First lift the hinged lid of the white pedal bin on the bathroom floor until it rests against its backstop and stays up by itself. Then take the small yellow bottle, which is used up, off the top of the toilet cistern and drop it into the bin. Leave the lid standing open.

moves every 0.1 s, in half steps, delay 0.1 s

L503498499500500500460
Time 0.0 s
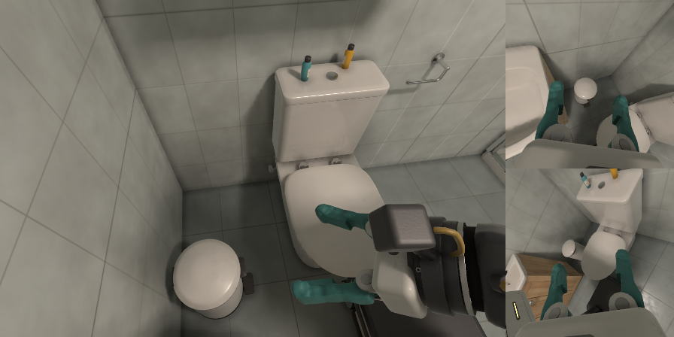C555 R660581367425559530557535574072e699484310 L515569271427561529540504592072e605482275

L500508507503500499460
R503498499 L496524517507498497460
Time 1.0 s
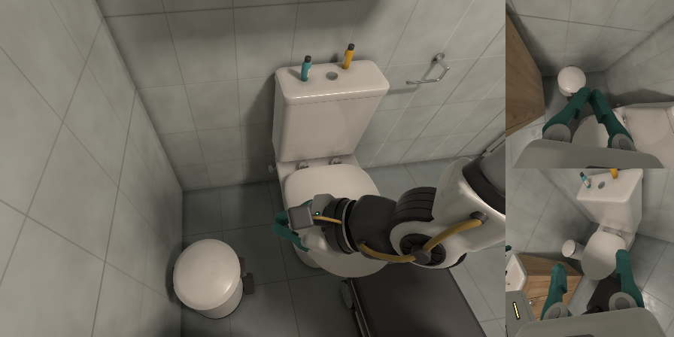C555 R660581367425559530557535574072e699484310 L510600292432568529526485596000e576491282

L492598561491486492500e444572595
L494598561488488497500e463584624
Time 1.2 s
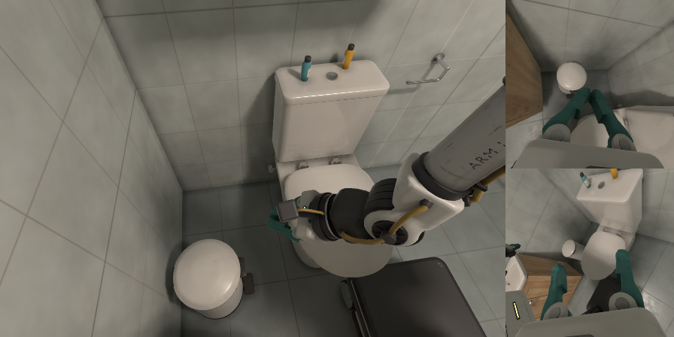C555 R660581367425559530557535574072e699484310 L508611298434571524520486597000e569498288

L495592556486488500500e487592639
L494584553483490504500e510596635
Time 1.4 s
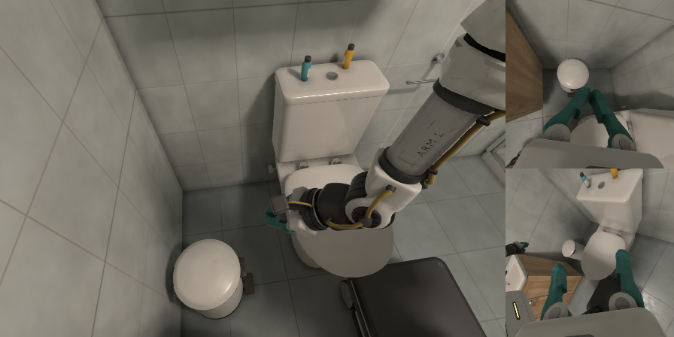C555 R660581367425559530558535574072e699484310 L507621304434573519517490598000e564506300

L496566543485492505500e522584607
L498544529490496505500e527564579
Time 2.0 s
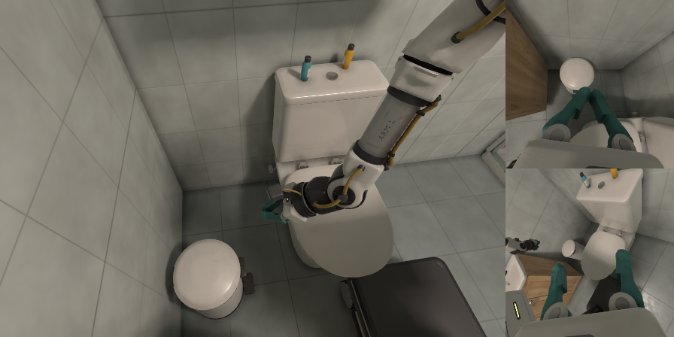C555 R660581367425559530557535574072e699484310 L506634313431572509512500599000e568525324

hold
hold
hold
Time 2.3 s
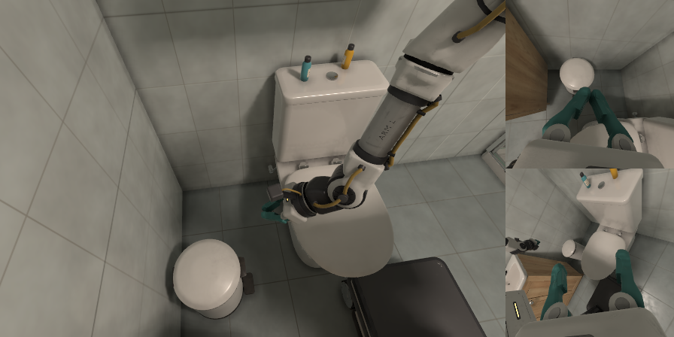C555 R660581367425559530557535574072e699484310 L506634313431572509512500599000e568525324

L502496497
hold
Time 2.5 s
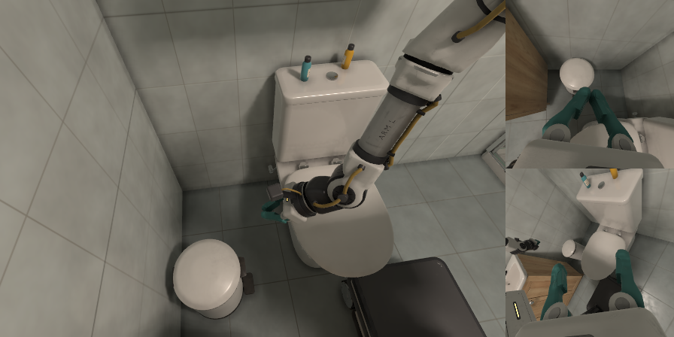C555 R660581368425559530557535574072e699484310 L506634313431572509512500599000e568525324

hold
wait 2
R501502498 L501500498
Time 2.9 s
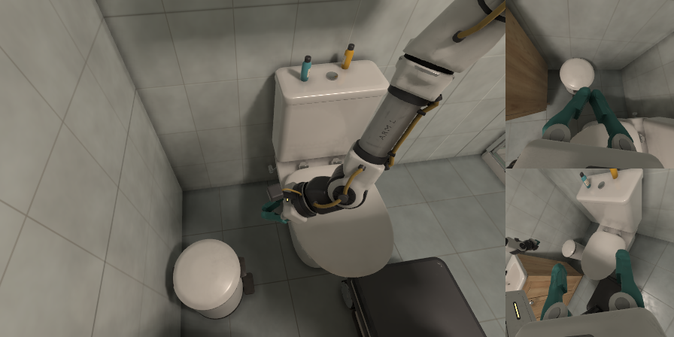C555 R660581368425559530557535574072e699484310 L506634312431572508512500599000e568524324

R501508498e501510503 L501506498e501510503
R504516498e500518500 L501516498e502518501
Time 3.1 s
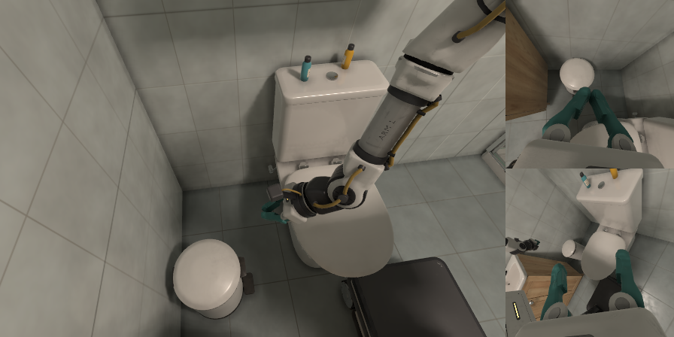C555 R660582367425559530557535574072e699484310 L506634312431572508512500599000e568525324

R504524498e501526498 L503524499e500526500
R502530497e500532500 L503528499e500530500
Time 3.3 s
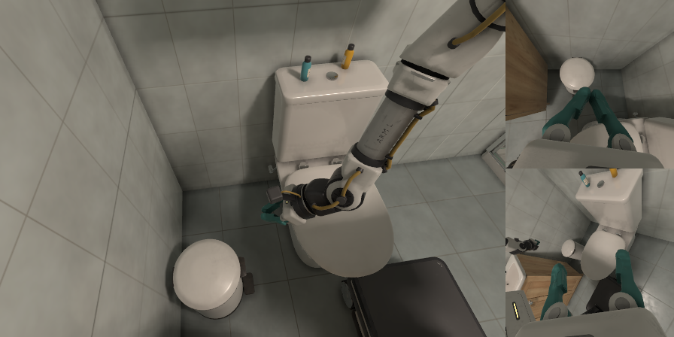C555 R660584368425559530557535574072e699486310 L506637312431572508512500599000e568527324

R501536498e500538500 L501534498e500538500
R501542498e499544502 L501540498e500544500
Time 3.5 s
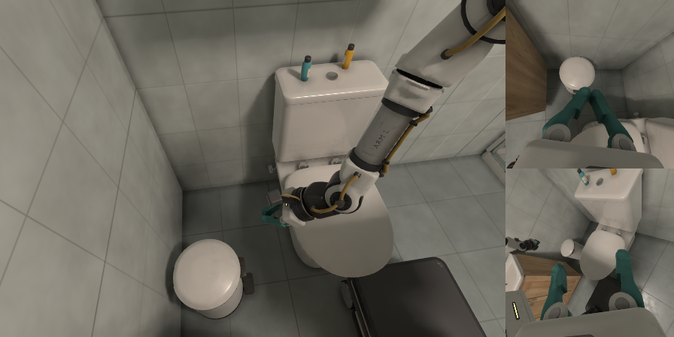C555 R660588367425559530557535574072e699489310 L506640313431572508512500599000e568530324

R503548499e498546506 L502548497e499550502
R504552498e498548511 L502550497e498554503
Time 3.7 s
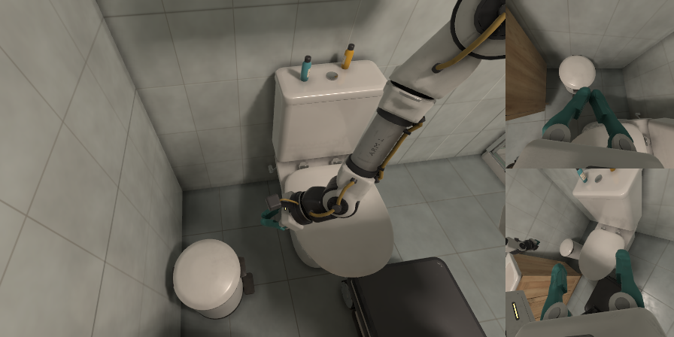C555 R660592368425559530557535574072e699493311 L506645312431572508512500599000e568534324

R502550497e500546507 L503548499e499550502
R501546498e501544503 L503544499e500546500
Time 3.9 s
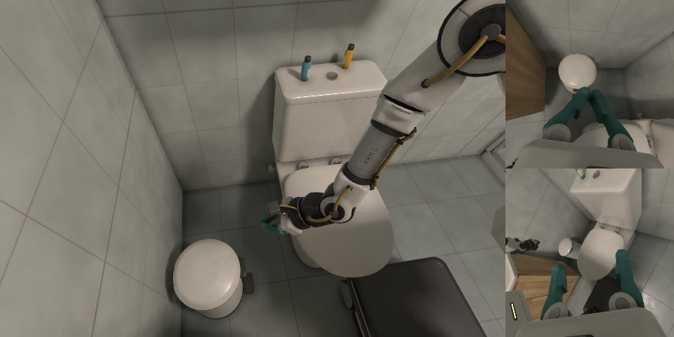C555 R660598368425559530557535574072e698498312 L506650312431572508512500599000e568540324

R501542498e500544500 L501542498e500544500
R501542498e500544500 L501542498e500544500
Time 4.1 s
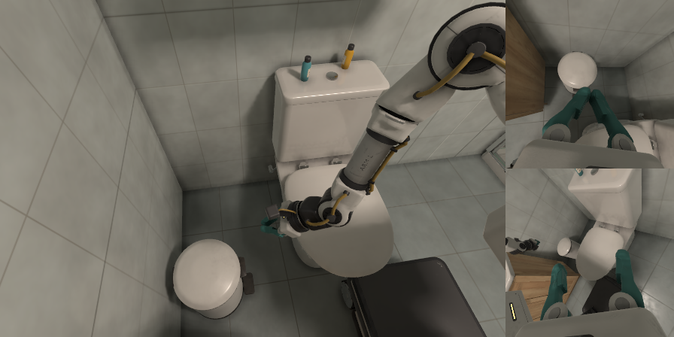C555 R660603368425559530557535574072e699503312 L506655312431572509512500599000e568544325

R504542498e500544500 L501540498e500544500
R504542498e500544500 L503542499e500544500
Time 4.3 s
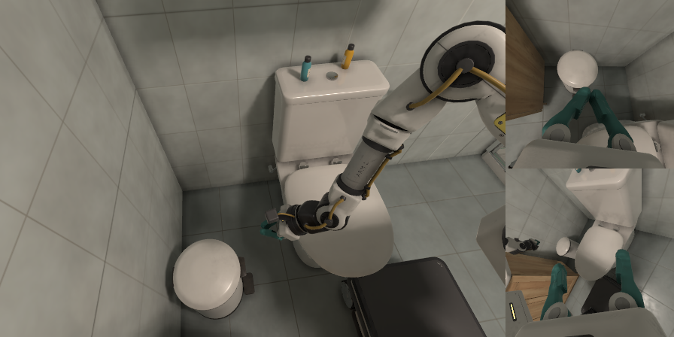C555 R660607367425559530557535574072e699507312 L506660312431572509512500599000e568549325

R501540498e498544499 L503540499e500542500
R501542498e500544500 L501542498e500544500
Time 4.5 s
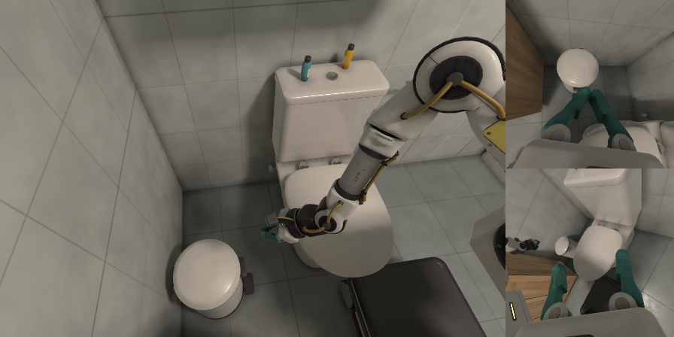C555 R660612367425559530557535574072e699512312 L506664312431572509512500599000e568553325

R503542499e500544500 L501540498e500542500
R503540499e501544498 L501538498e500542500
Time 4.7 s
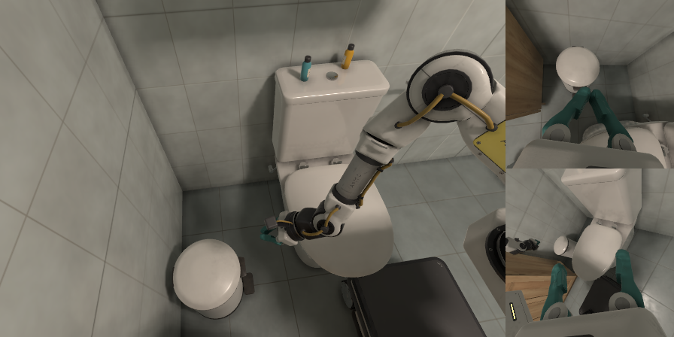C555 R660616367425559530557535574072e698516312 L506669312431572509512500599000e568558325

R501542498e500544500 L503540499e500544500
R501542498e500544500 L501542498e500546500
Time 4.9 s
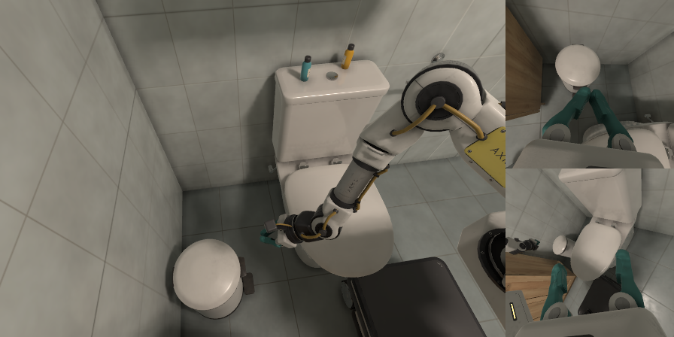C555 R660620368425559530557535574072e698521312 L506673312431572509512500599000e568562324

R501542498e500544500 L501542498e500544500
R503540499e501544498 L501540498e500542500
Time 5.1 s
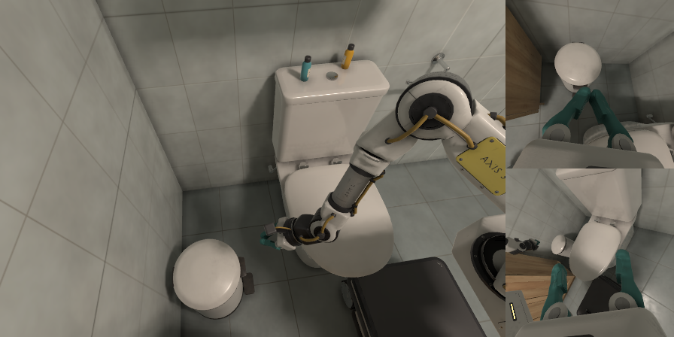C555 R660625367425559530557535574072e698525312 L506677312431572509512500599000e568567324

R504544498e499546502 L503544499e500546500
R501544498e499546502 L503542499e500546500
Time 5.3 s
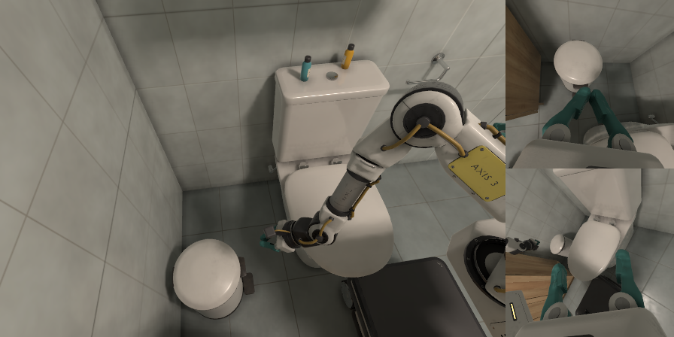C555 R660629368425559530557535574072e699530312 L506682312431572509512500599000e568571324

R501544498e500544500 L501542498e500544500
R501540498e501544498 L501538498e500542500
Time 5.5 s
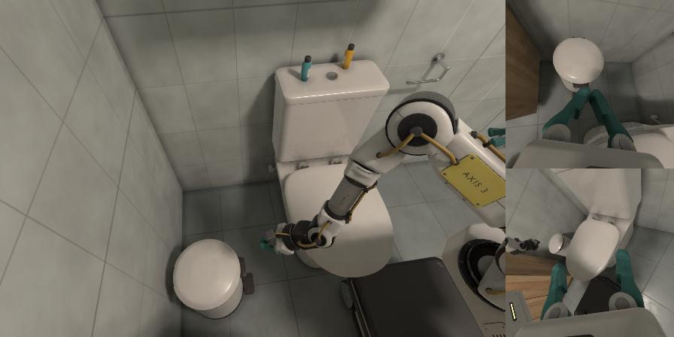C555 R660634367425559530557535574072e698534312 L507687312431572508512500599000e568576324

R504544498e500544500 L501542498e500546500
R503542499e500544500 L500542500e500544500
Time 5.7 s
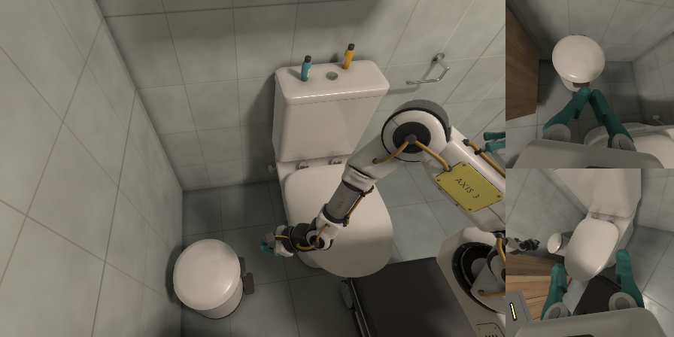C555 R660638367425559530557535574072e699539312 L506691312431572509512500599000e568580324

R501540498e500544500 L500540500e500544500
R501542498e499544502 L501542498e500544500
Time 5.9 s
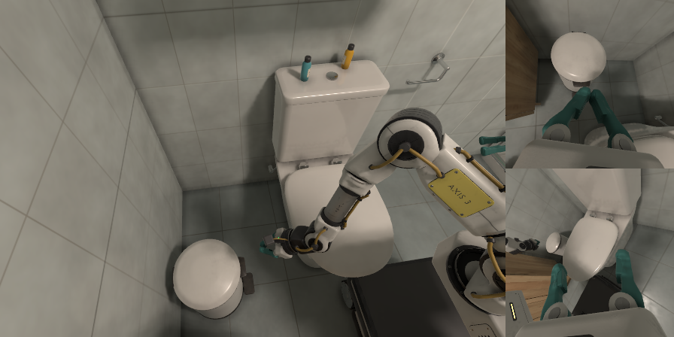C555 R660643368425559530557535574072e698543312 L506695312431572508512500599000e568585324

R501542498e500544500 L503540499e500544500
R503542499e500544500 L503542499e500544500
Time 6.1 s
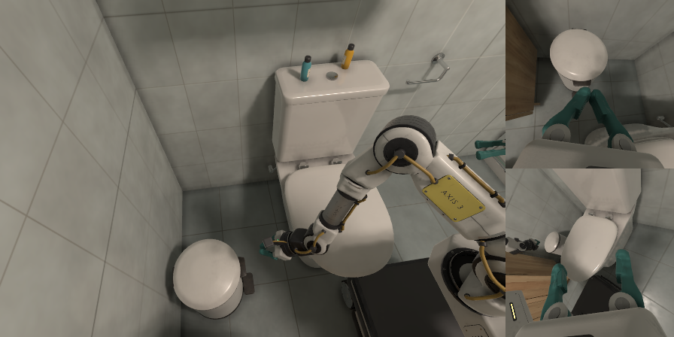C555 R660647367425559530557535574072e698548312 L506700312431572509512500599000e568589324

R503542499e500544500 L501542498e500544500
R501544498e500544500 L501542498e500546500
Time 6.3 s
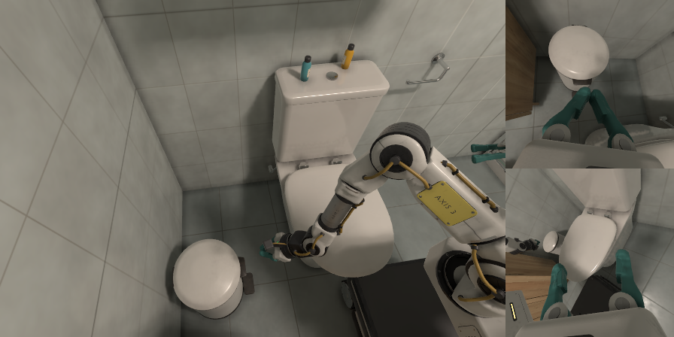C555 R660652367425559530557535574072e698552312 L507704312431572508512500599000e568594324

R501542498e501544498 L500540500e500544500
R501544498e500544500 L500542500e500544500
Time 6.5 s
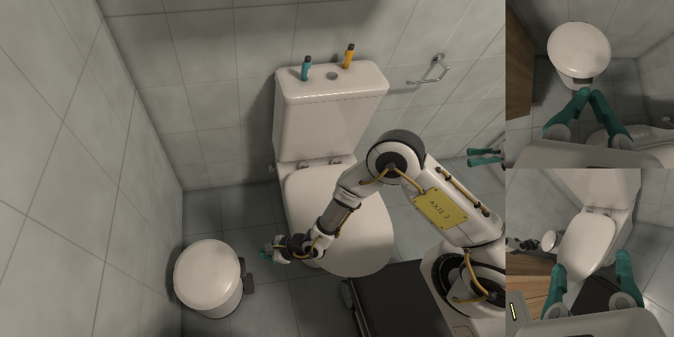C555 R660656367425559530557535574072e698557312 L506709312431572509512500599000e568598324

R501544498e499546502 L501542498e500546500
R501544498e500546500 L503542499e500546500
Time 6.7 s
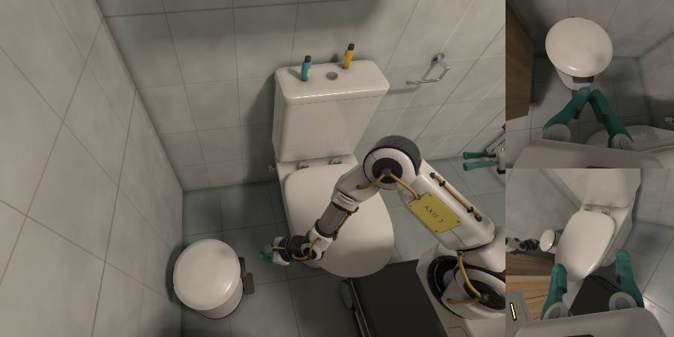C555 R660661367425559530557535574072e699561312 L506713312431572508512500599000e568603324

R503542499e501544498 L503542499e500544500
R503542499e500544500 L501544498e500546500
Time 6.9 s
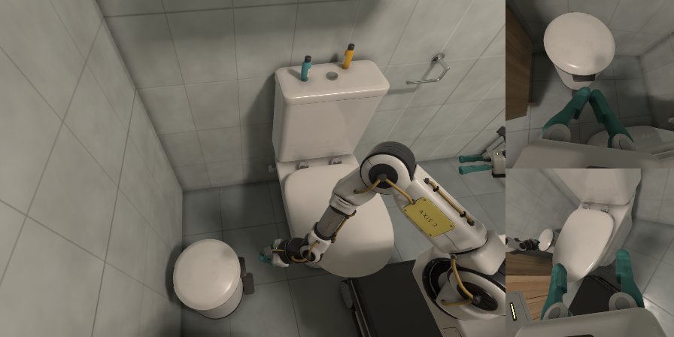C555 R660665367425559530557535574072e698566312 L506718312431572509512500599000e568607324

R501542498e500544500 L501542498e500546500
R501540498e500544500 L500538500e500542500
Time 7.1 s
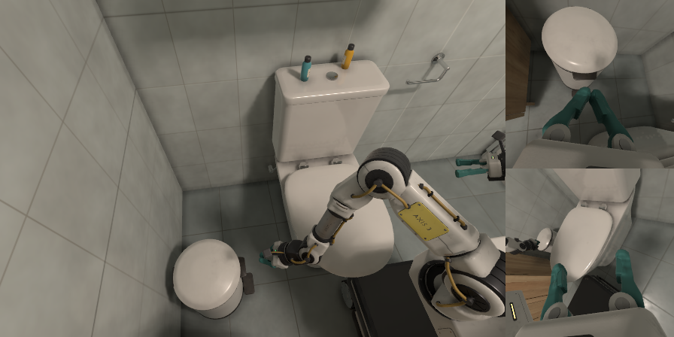C555 R660670367425559530557535574072e699570312 L506723312431572508512500599000e568612324

R501536498e500542496 L500534500e501538498
R501530498e500540488 L500530500e502534497
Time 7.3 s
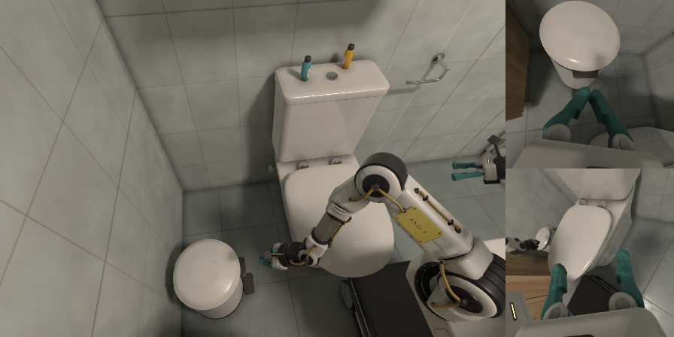C555 R660674367425559530557535574072e699575312 L506727312431572509512500599000e568616324

R501524498e502532489 L501522498e504526498
R503516499e500522496 L501514498e501518498
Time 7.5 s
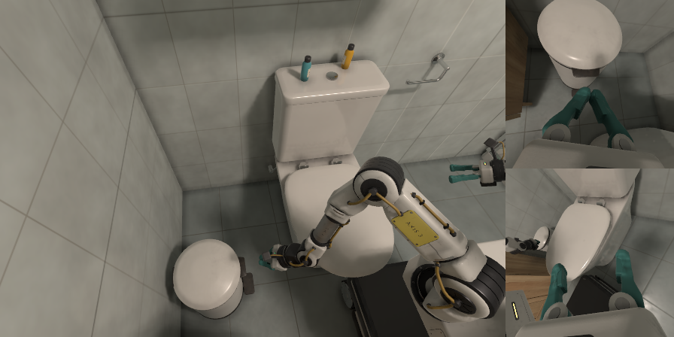C555 R660677367425559530557535574072e699579311 L506730312431572509512500599000e568620324

R502510501e501510503 L501508498e500512500
Le501506503
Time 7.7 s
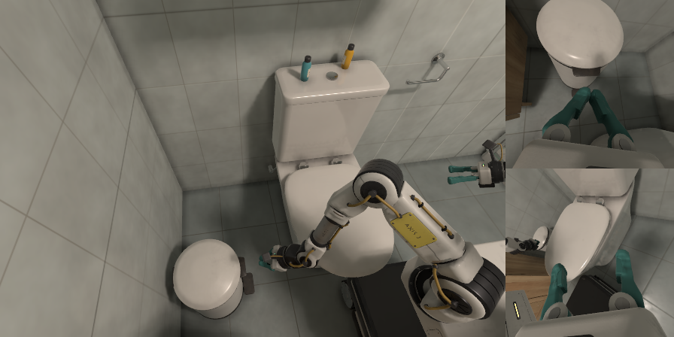C555 R660679367425559530557535574072e699581310 L506731312431572509512500599000e569621324

R501500498
hold
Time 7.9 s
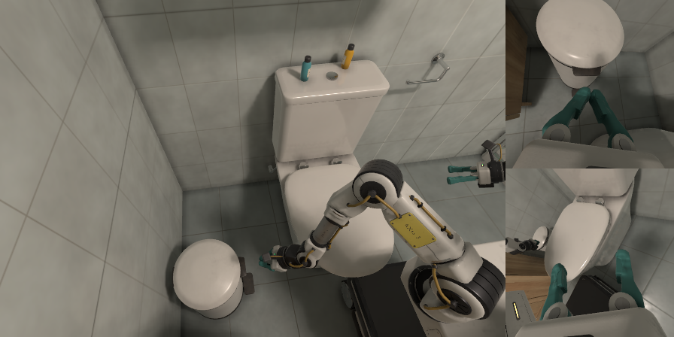C555 R660679368425559530557535574072e699582310 L506731312431572509512500599000e569622324

hold
hold
L496514500
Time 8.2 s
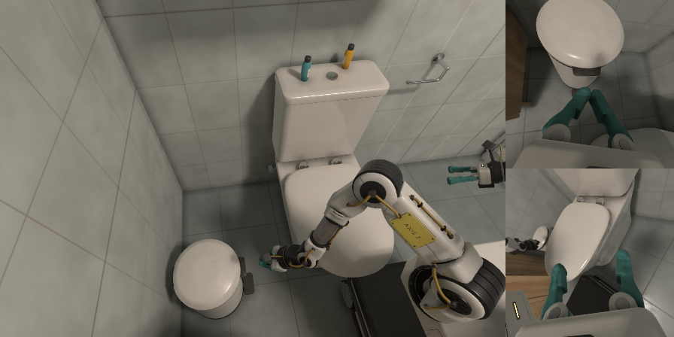C555 R660679367425559530557535574072e699581310 L506731312431572509512500599000e569622324

L491530499
L484554495501498503500e477556502
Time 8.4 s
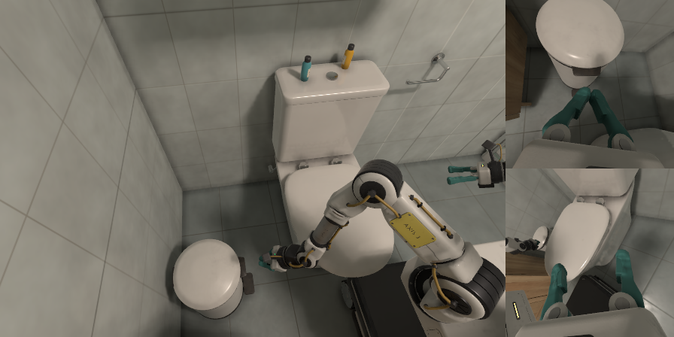C555 R660679367425559530557535574072e699581310 L506732312431572509512500599000e568623324

L480568494e474572500
L477578495e475584498
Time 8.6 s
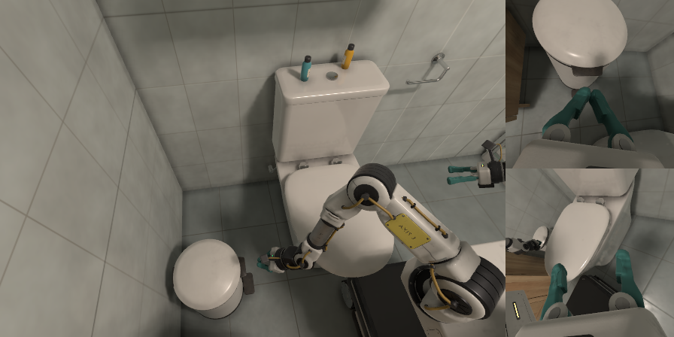C555 R660679367425559530557535574072e699581310 L504737312431572508512500599000e566628325

L475574494501500503500e478580493
L472568492
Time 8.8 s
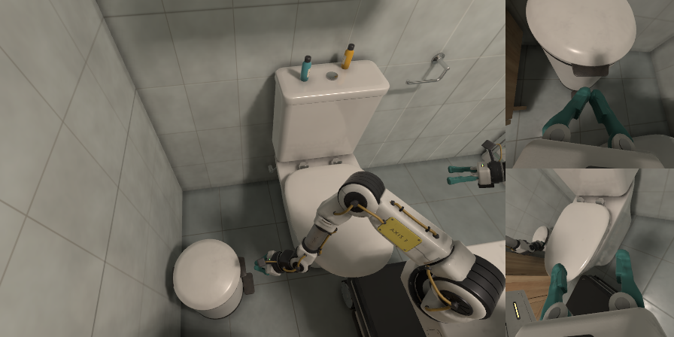C555 R660679367425559530557535574072e699582310 L502746312430571508511500599000e564637325

L466558490
L462540492
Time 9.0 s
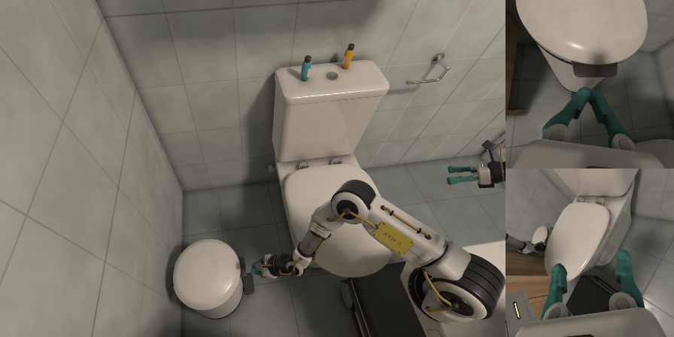C555 R660679367425559530557535574072e699582310 L499753311430571508511500599000e562644324

L462520492
L470506495
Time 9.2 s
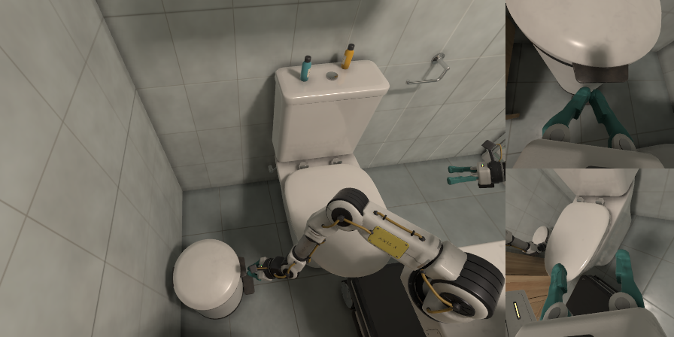C555 R660679367425559530557535574072e699582310 L495758310430571508511500599000e560650322

L482500495
hold
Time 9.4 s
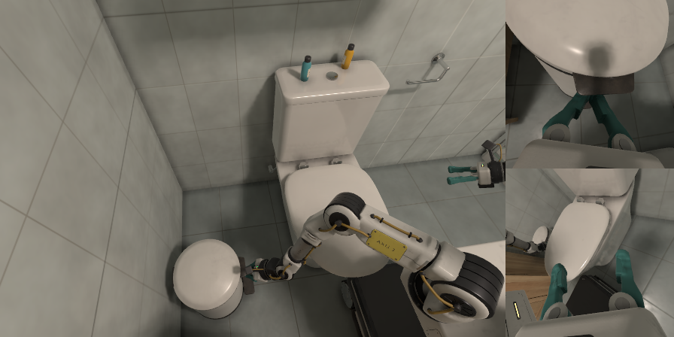C555 R660679367425559530557535574072e699582310 L491759310430571508511500599000e559652320

hold
hold
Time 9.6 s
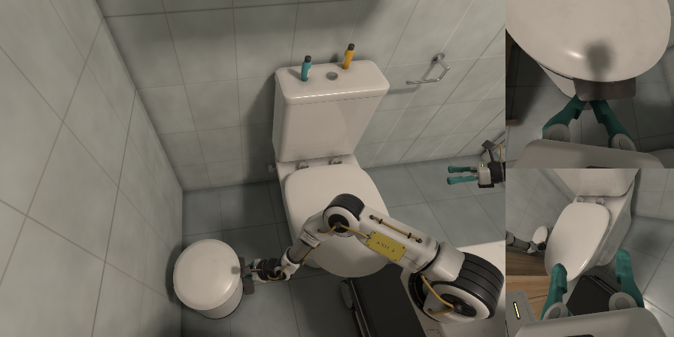C555 R660679367425559530557535574072e699582310 L490759309430571508512500599000e558652319

L500488500
L500478500
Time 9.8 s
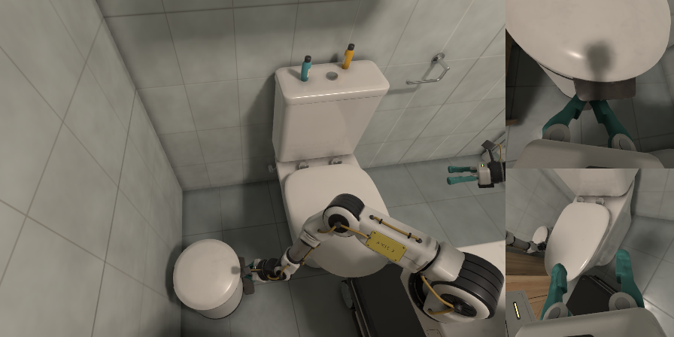C555 R660679367425559530557535574072e699582310 L490759309430571508511500599000e558652319

L500458500501498503500e499462502
L498438499
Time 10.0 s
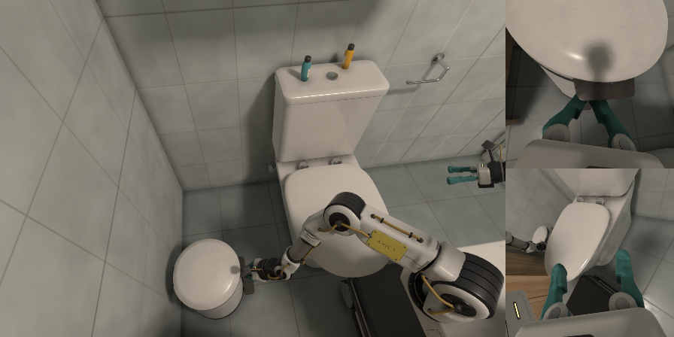C555 R660679367425559530557535574072e699582310 L490757309430571508511500599000e558650320

L491420499
L482410495501500503500
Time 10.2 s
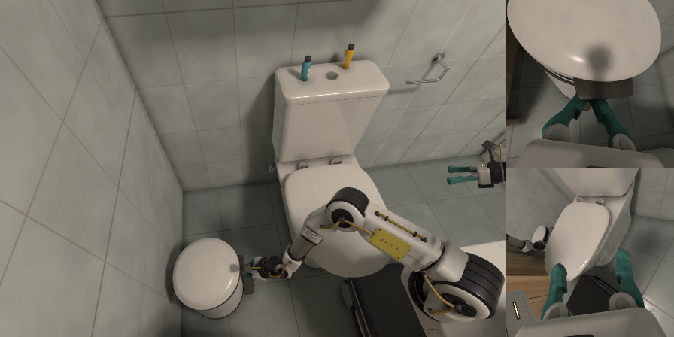C555 R660679367425559530557535574072e699581310 L490750309429570508510500599000e558645320

L472400496501498503500
L464396493500498504500e506420480
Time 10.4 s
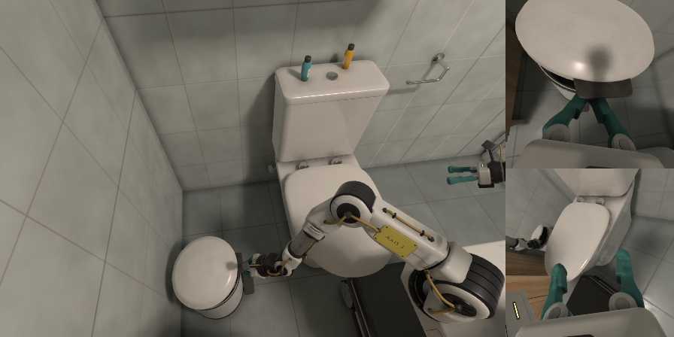C555 R660679367425559530557535574072e699581310 L488741309428569508510500599000e559637320

L455392492500498507500
L449396491502498508500
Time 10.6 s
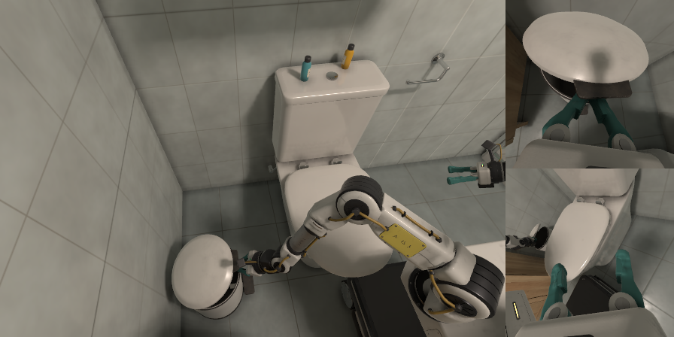C555 R660679367425559530557535574072e699581310 L485730308427568507510500600000e560629318

L440400490501498513500
L434404488501500517500
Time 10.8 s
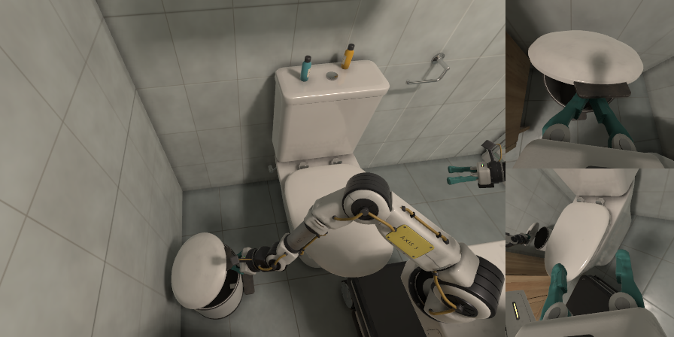C555 R660679367425559530557535574072e699581310 L479720308425566507509500600000e561622316

L425410487501500520500
L419416486501498520500e490488472
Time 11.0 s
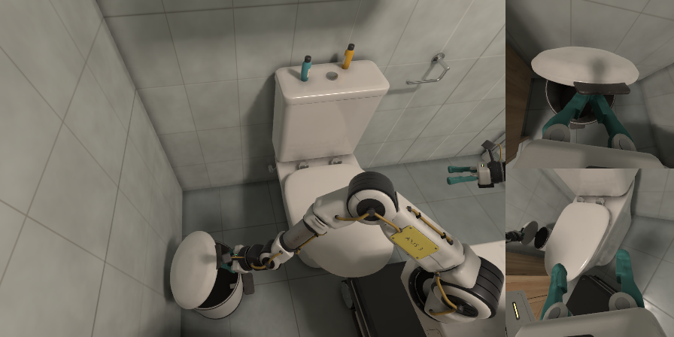C555 R660679367425559530557535574072e699581310 L472711307421561507509500600000e561619314

L413426484503498518500e482500469
L411432483503500518500e478512471
